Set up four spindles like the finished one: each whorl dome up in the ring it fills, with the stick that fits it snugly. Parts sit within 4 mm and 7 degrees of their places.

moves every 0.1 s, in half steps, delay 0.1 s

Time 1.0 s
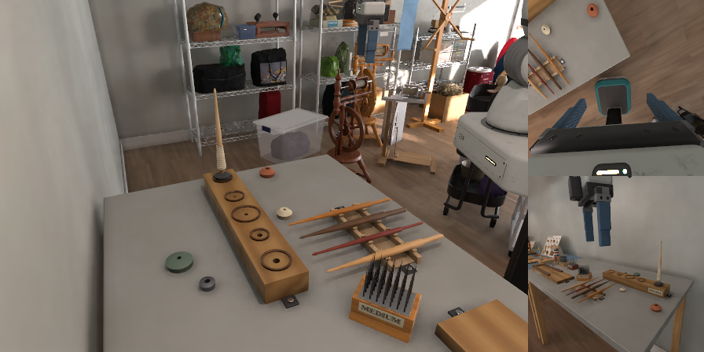C527 R563541491500600500505500600110e645441472

hold
R488506497
R471514493500498500460
R445532489500498500460
R424550484500498500462
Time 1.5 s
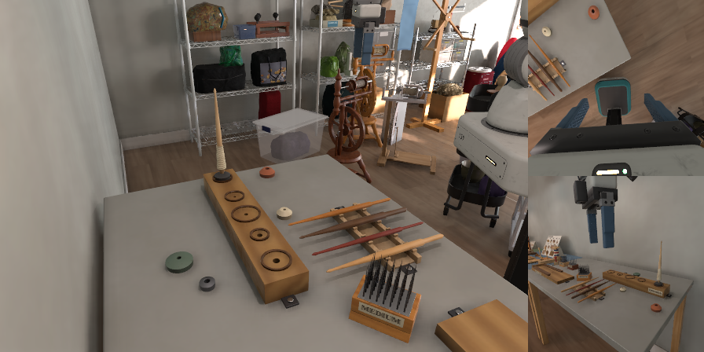C527 R559543490500600500504500600097e642442473

R412564481500498500500
R408572481
R410574479
R410576479
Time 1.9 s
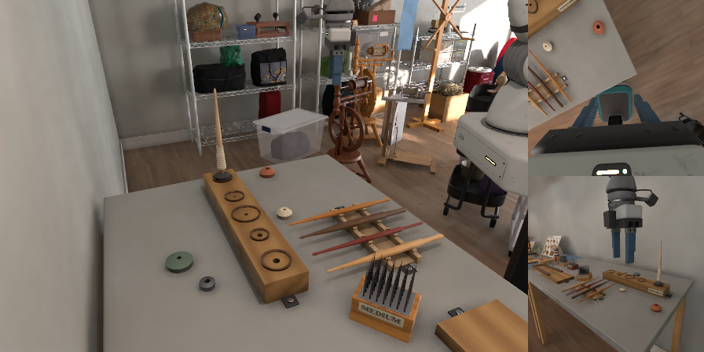C527 R541557487500600500503500600063e622447475

R412578481
R414580482
R416582482
R416584480
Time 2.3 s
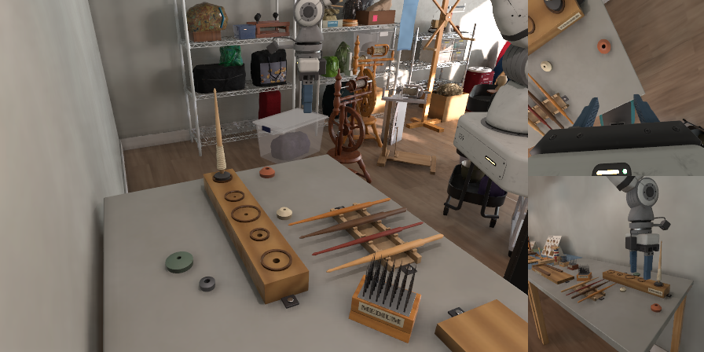C527 R523573482500600500503500600063e601458475

R418586483500502502500
R420586483
R426586485
R433588486500502502500
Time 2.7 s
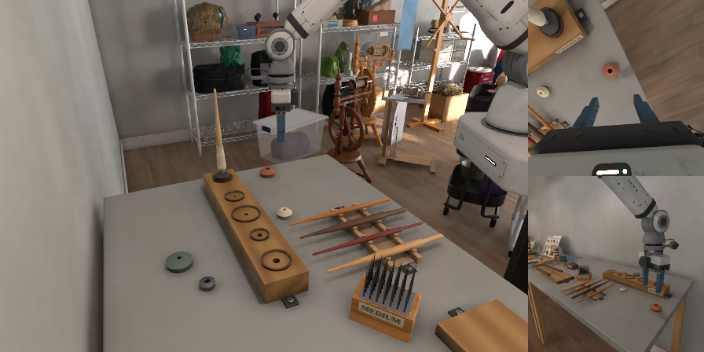C527 R507591479500600500504500600063e584474474

R453578489
R473560494
R488534497
R496514499
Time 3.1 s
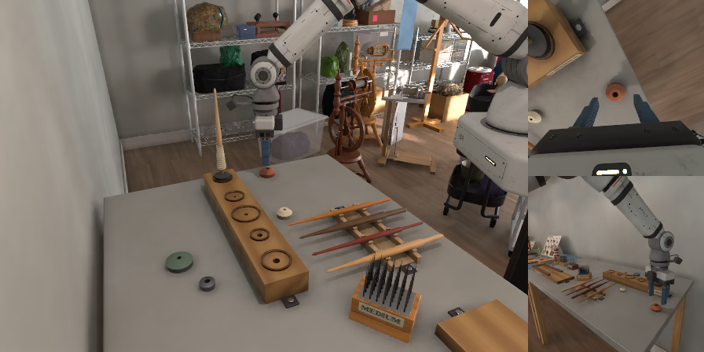C527 R498606477500600500505500600063e573489473

hold
hold
hold
R502504500500500500492
R502518500
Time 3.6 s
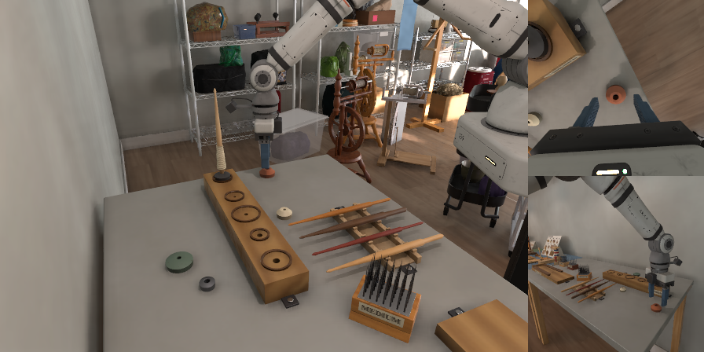C527 R498607477500600500505500600063e572490473

R504534499
R504540499
R502532499
R500518500
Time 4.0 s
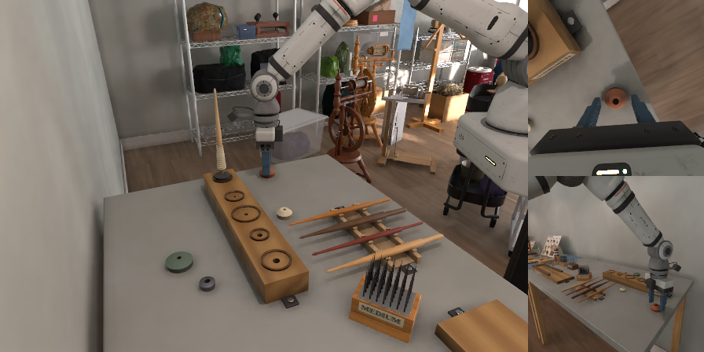C527 R499613477500600500505500600055e570493473

R500506500
hold
R500498500500500500460
R500498500500500500460
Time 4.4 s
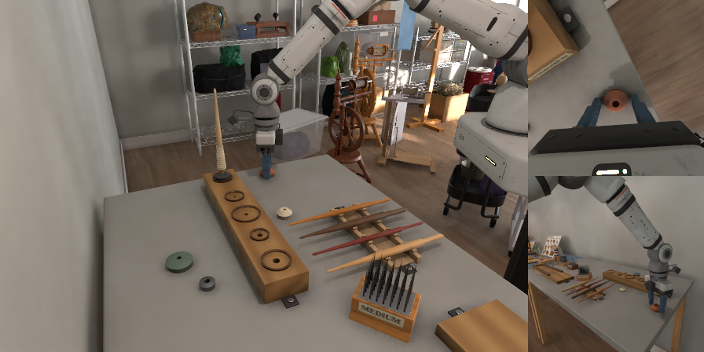C527 R499615477500600500505500600055e569495473

R500500500500500500460
R500500500500500500460
R500500500500500500490
R500500500500500500490
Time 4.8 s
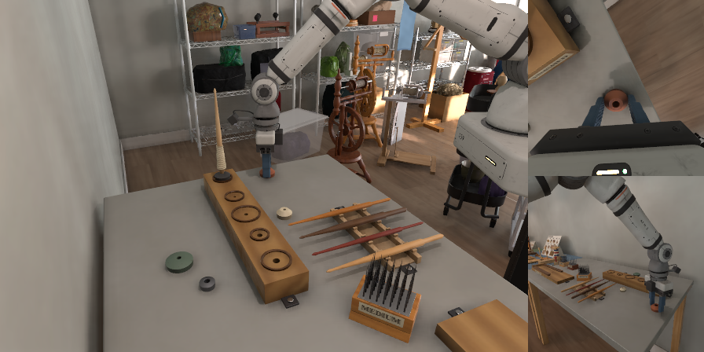C527 R498615477500600500505500600043e569495473

R500500500500500500490
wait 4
R501478496
R501456488500498500500
R503446460502494500500
R504452431500488500500
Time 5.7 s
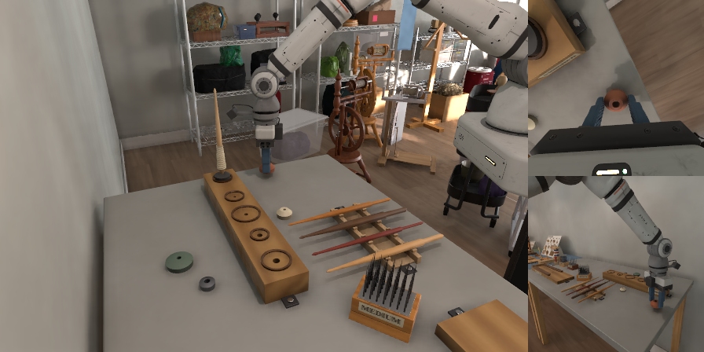C527 R498609475500600500504500600043e571492473

R503460406500484500500
R504464396500480500500
R506470388500480500500
R504472388500480500500
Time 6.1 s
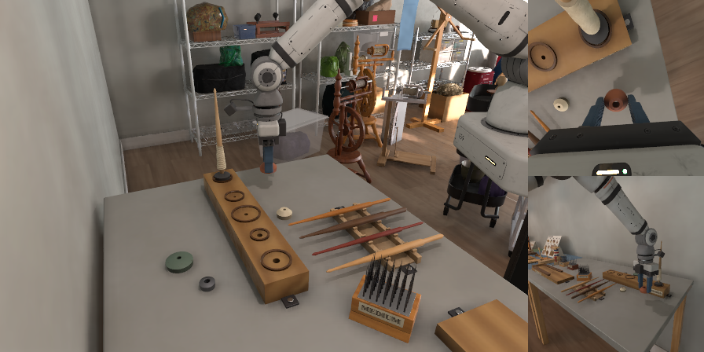C527 R499601455499600500492500600043e574487463

R504476388498480500500
R504480388498480500500
R504482386500480500500
R504484386500480500500
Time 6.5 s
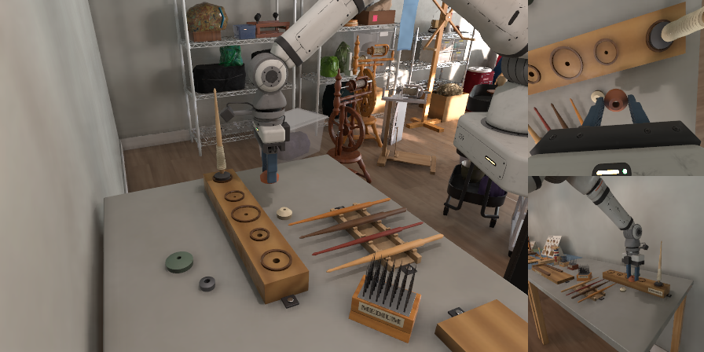C527 R500597432500600500478500597043e576486451

R504486386498480500500
R504488388498482500500
R504490386500482500500
R504492386500482500500
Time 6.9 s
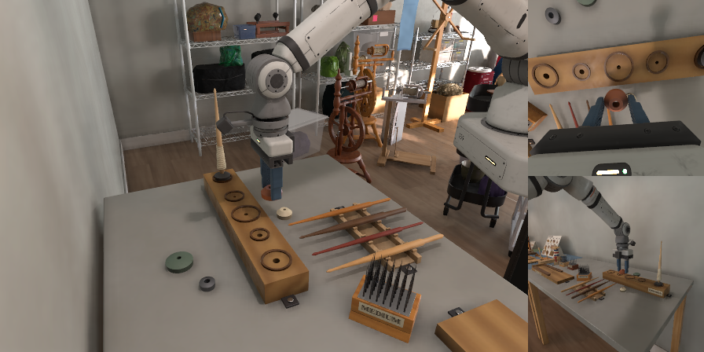C527 R501594409500600500465500594043e578489440

R504496386500482500500
R504502388498484500500
R503510392498484500500
R502518402500486500500
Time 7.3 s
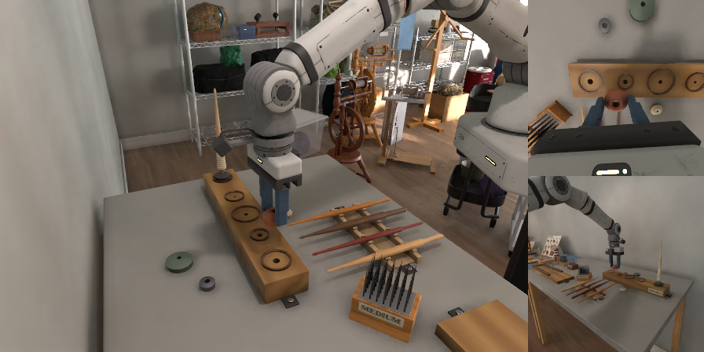C527 R502594385500600500453500588043e578498427

R502526431500490500500
R501528459
R501518486498498501500
R501506496
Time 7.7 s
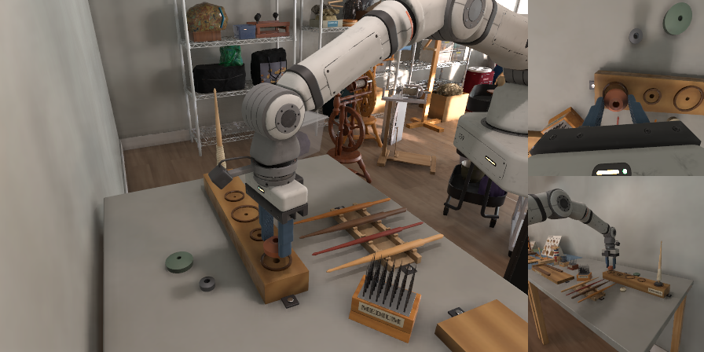C527 R502599372500600500448500585043e577509419

hold
hold
hold
R500512502
R500522502500500498500
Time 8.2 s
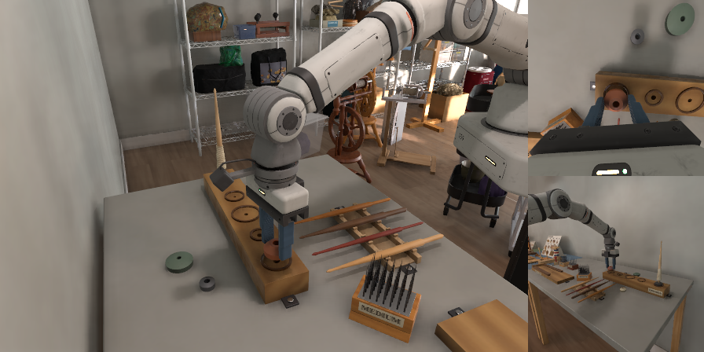C527 R502599372500600500448500585043e577509419

R500526502
R500518500
hold
R500502500500500500511
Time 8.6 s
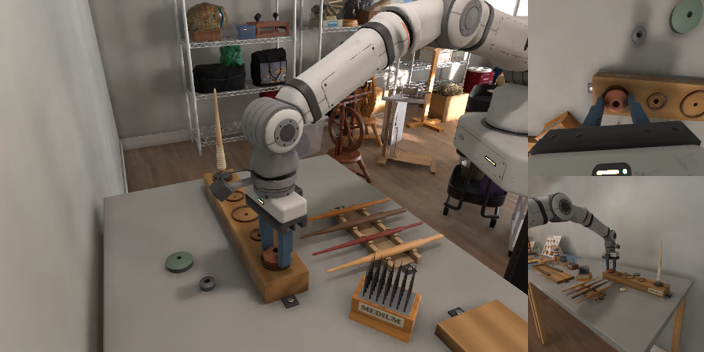C527 R502604372501600500448501585043e576513419

hold
hold
hold
hold
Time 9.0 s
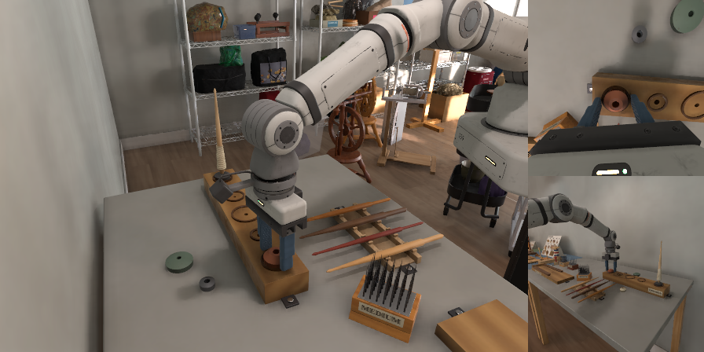C527 R502604372501600500448501585054e576513419

hold
R500480500
R498460500500500502493
R486456499497500505500
R472468498493502511500
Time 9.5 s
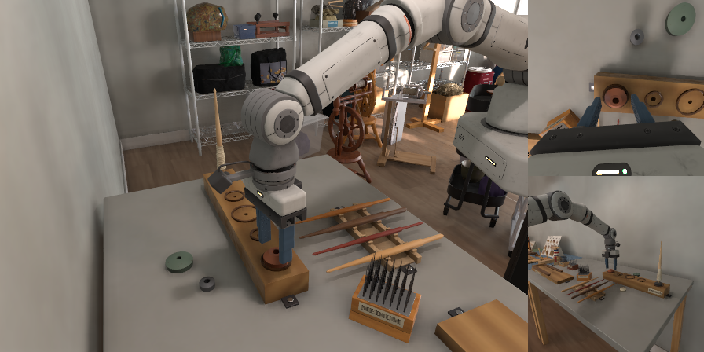C527 R502599372500600499448500585054e577511419

R448490494490504518500
R430504492486504523500
R418518491485504529500
R412526490484506531500
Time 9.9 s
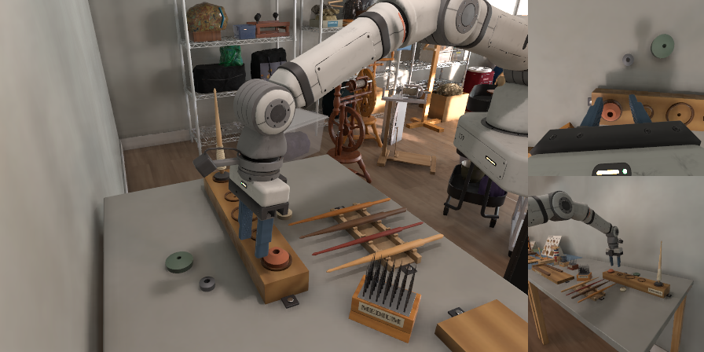C527 R490597371487599492449500586047e576511420

R416530491483506529500
R424532491485504527500
R446530496489502520500
R468526497493502513500
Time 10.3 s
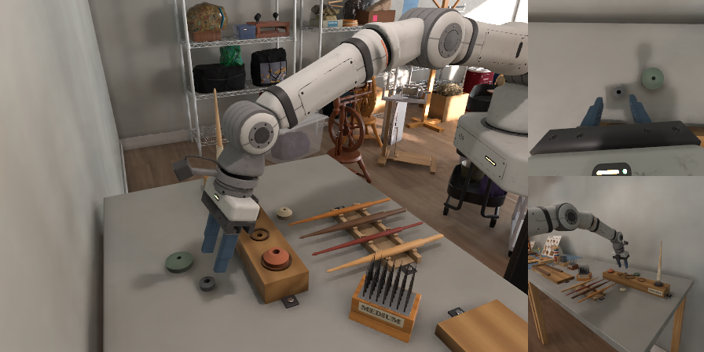C527 R474604369468593483453500588047e572521422

R486516499
R494508499499500504500
hold
hold
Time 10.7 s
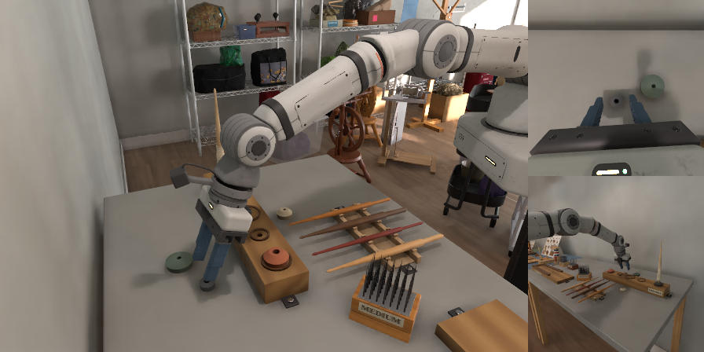C527 R471607369464591481453500588047e571526422

R502518500500500500492
R502536500
R500542500
R500532500
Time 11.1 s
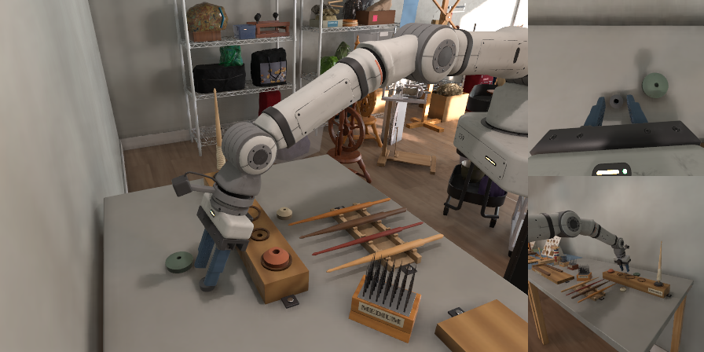C527 R471611369464591481453500588039e571528422

R500516500
hold
hold
R502500500500500500461
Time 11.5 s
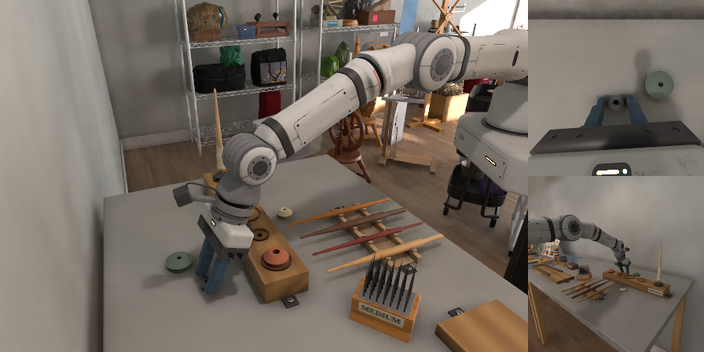C527 R471615369464591481453500588039e570531422

hold
R500498500
hold
hold
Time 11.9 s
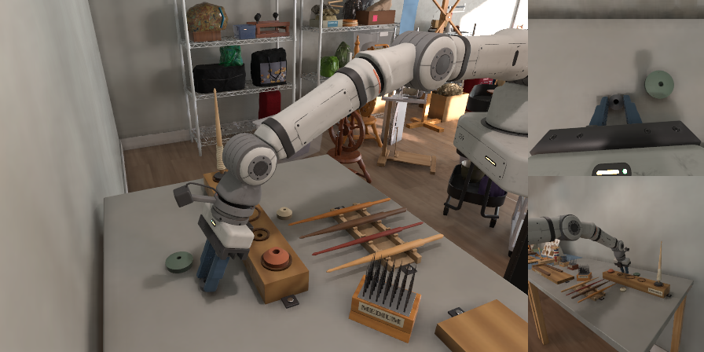C527 R471615369464591481453500588027e570531422

hold
R501474502
R507450506
R525432524
R549436546500502500500
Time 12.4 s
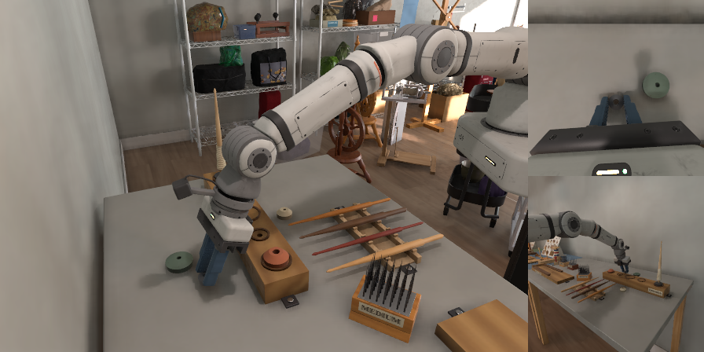C527 R472610369464591481453500588027e571526422

R567438563500504500500
R580448572500506498500
R578466570
R569482563500504498500
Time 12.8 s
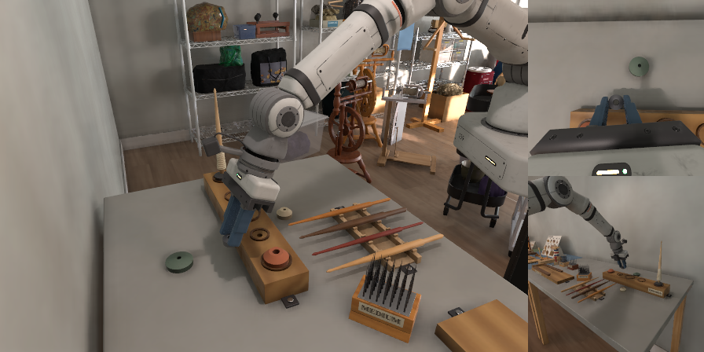C527 R484598381463591481455500589027e578497428

R549506544
R527524525
R508526508
hold
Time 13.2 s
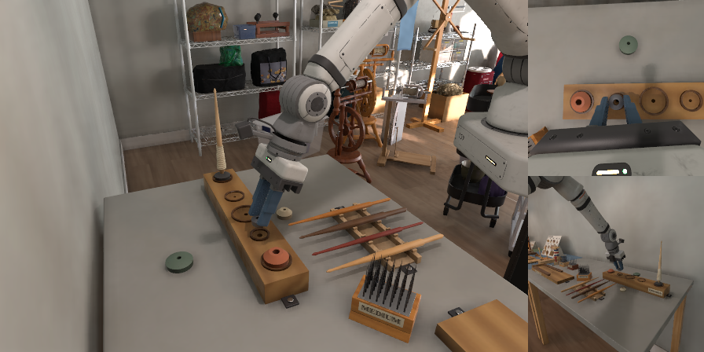C527 R494597390463591482457500590027e583486433

hold
hold
hold
R500510500
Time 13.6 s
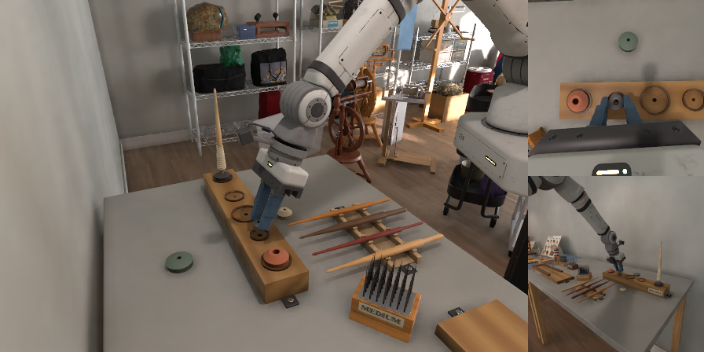C527 R494599390463591482457500590027e582487433

R502520500
R502524500
R500518500
hold
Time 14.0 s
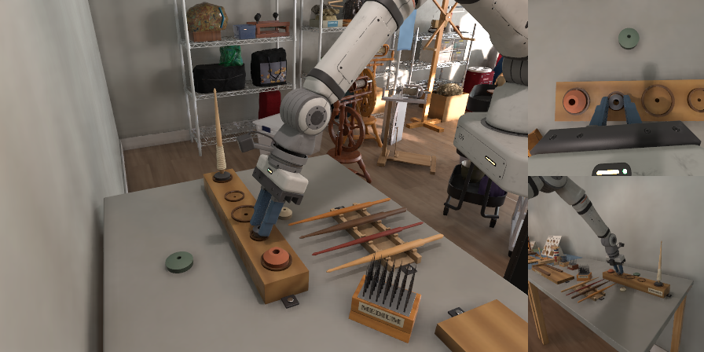C527 R495603391463591482457500590027e581488432

R500502500500502500511
hold
hold
hold
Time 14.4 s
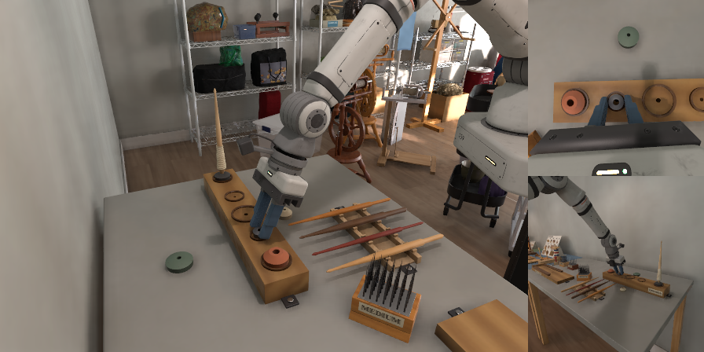C527 R495603391463591482457500590035e581489432

hold
hold
R500478500
R496458501500500502533
R478452497
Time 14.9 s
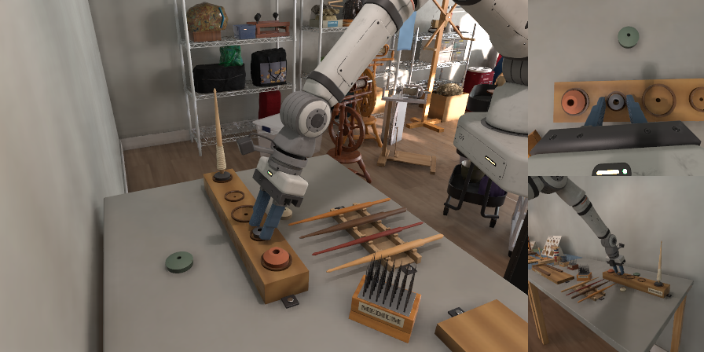C527 R494602391463591483457500590038e581489432

R456468494500502502500
R425490487499502504500
R405506484496504507500
R395518482496504509500
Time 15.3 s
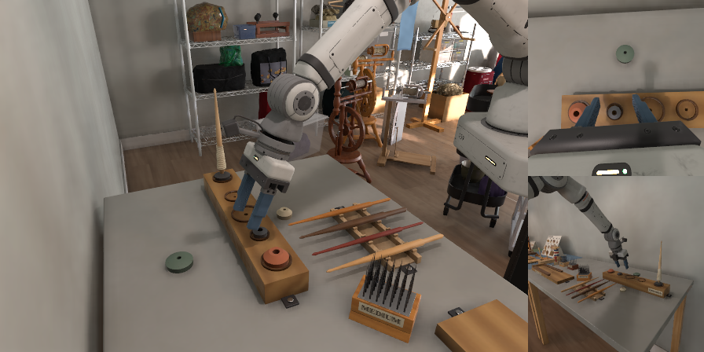C527 R486595389461590482458500591063e580491433

R395524482496504509500
R402530481496502507500
R411534483496502507500
R437536489
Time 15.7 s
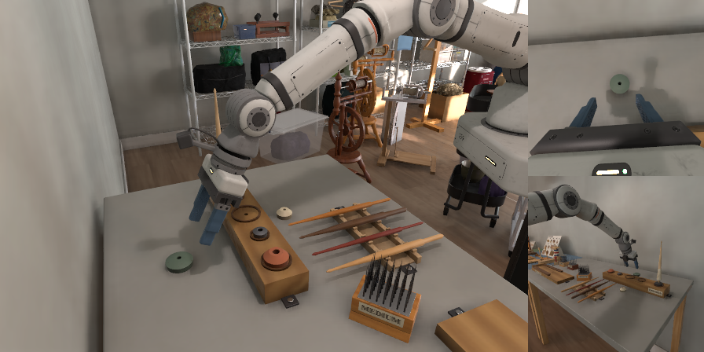C527 R465600385456588481460500592071e570513431

R464532494499502504500
R486518499
R496506499
hold
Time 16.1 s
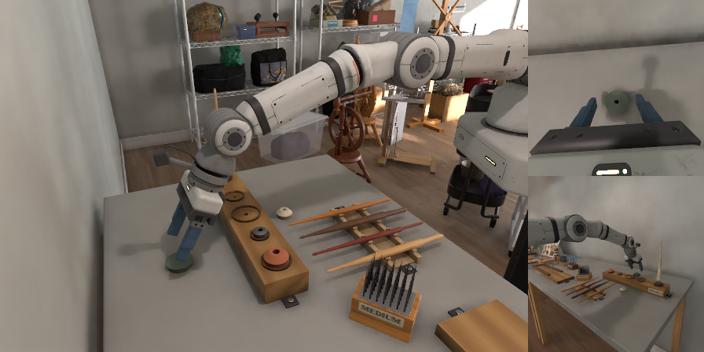C527 R456606384454587481461500592071e566532430

hold
R500518500500500502492
R500536500
R500542500
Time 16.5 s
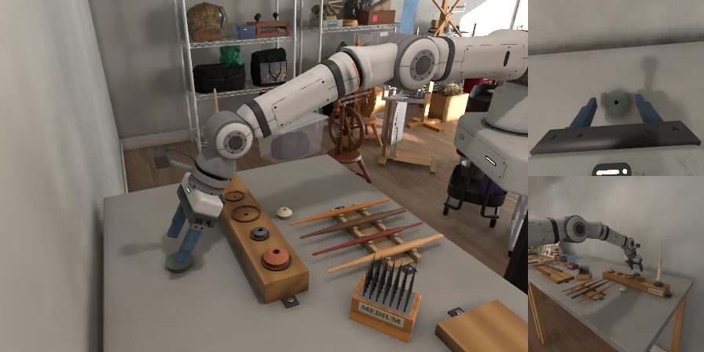C527 R456608384453586481461500592066e566533430

R500532500
R500516500
R500506500
hold
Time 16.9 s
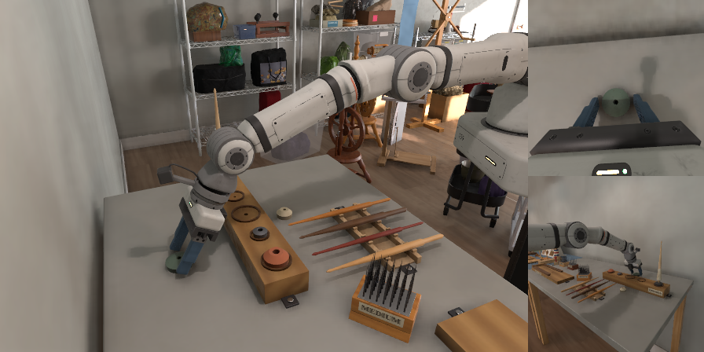C527 R456614384453586481461500592063e566538430

R502500500500500500460
R500498500500500500460
R500498500500500500460
R500498500500500500460
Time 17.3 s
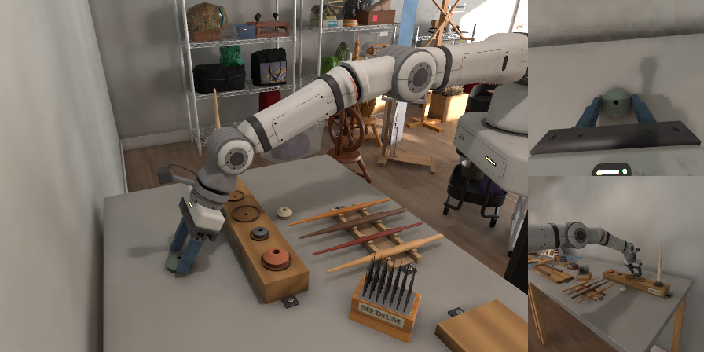C527 R456614384453586481461500592053e566538430

R502500500500500500490
R500500500500500500490
R500500500500500500490
hold
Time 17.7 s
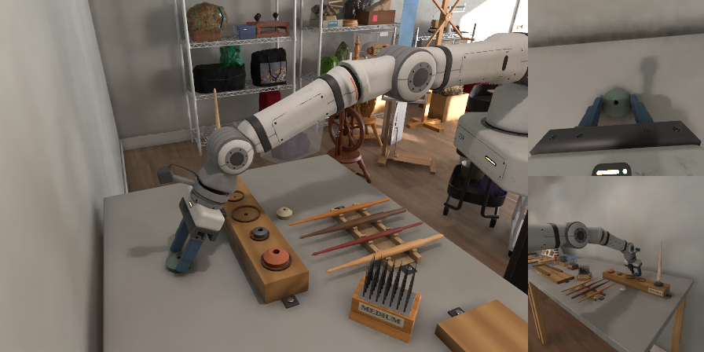C527 R456614384453586481461500592051e566538430

hold
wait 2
R501478502
R505456505
R521440517
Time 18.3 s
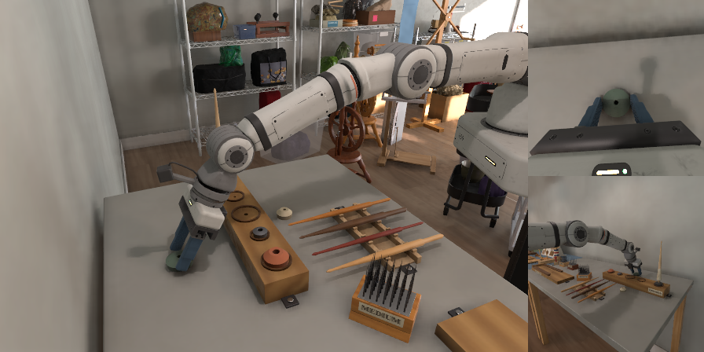C527 R456612384453586481461500592051e566537430

R542446532500502500500
R559450547500504500500
R573454558500504498500
R582460564500504498500
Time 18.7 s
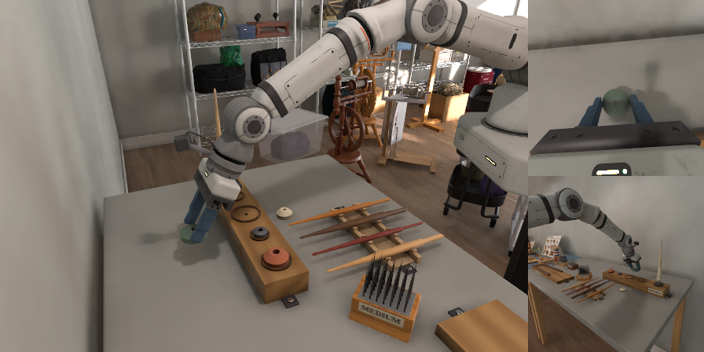C527 R465601391452586481463500593051e569512433

R583466569500504498500
R579478566500504498500
R571490558500504498500
R552508541502504499500
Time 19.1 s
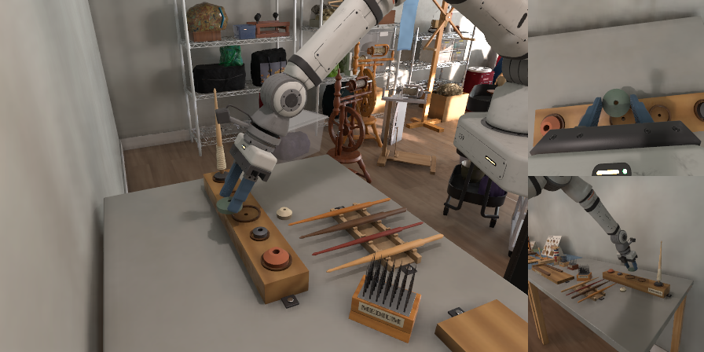C527 R481595405452586482466500594051e578489440

R529524523
R512526511500502500500
hold
hold
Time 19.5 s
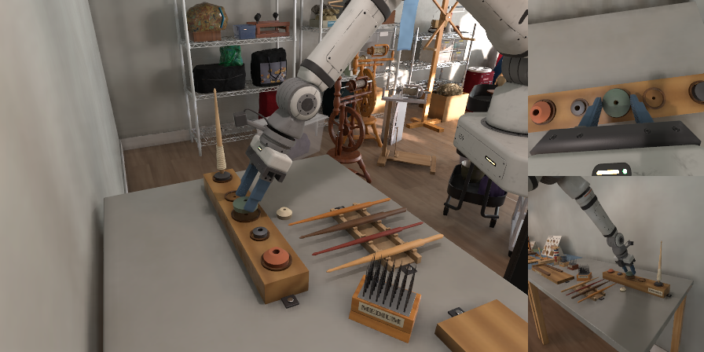C527 R487599409452586484467500594051e580484442

hold
hold
R498510500
R500522500
R500524500
